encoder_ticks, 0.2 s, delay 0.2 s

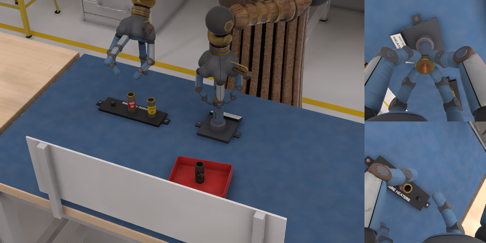R joints 94 35 -117 117 6 -67 133, 640 -307 177, 62 -7 -78, -12 -99 0, 46, tips 0 -33 179, 146 0 157, 0 33 178, -143 0 160. L joints 2 24 -36 83 14 -103 -127, 642 -5 129, 0 0 -100, 95 31 0, 27, tips 0 23 178, 23 0 178, 0 -24 178, -24 0 178. Torso joints 677. Camera 2093 344 1307, -73 -24 -65, -29 96 -3
3121,2451,717,3376,2116,1281,3558,46,0,-33,179,146,0,157,0,33,178,-143,0,160,2072,2324,1634,2997,2212,880,603,27,0,23,178,23,0,178,0,-24,178,-24,0,178,677

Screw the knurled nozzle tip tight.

3122,2451,717,3376,2116,1281,3558,47,0,-33,179,146,0,157,0,34,179,-147,0,156,2137,2348,1531,2997,2261,890,154,13,0,-8,157,-21,0,145,0,19,145,22,0,144,677
